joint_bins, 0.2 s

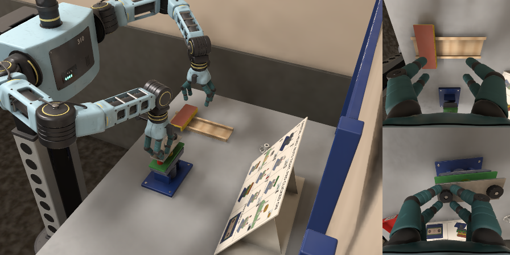R joints 92 26 -99 98 -89 82 167, 451 -52 159, 0 -1 -100, 9 100 -1, 13, tips 18 -15 131, 19 15 131, -19 15 131, -19 -15 131. L joints 100 67 -110 113 -91 78 44, 435 288 150, 0 0 -100, 100 -1 0, 70, tips 19 43 131, 19 -43 131, -19 -43 131, -19 43 131. Torso joints 779. Base. Camera 942 -877 1035, -32 71 -63, 90 43 1

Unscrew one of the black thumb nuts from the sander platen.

128 129 128 129 127 127 116 10 128 132 128 128 125 128 128 124 128 128 132 128 128 128 128 128 128 128 128 161 128 128 128 128 128 128 128 128 128 128 128 128 128 128 128 128
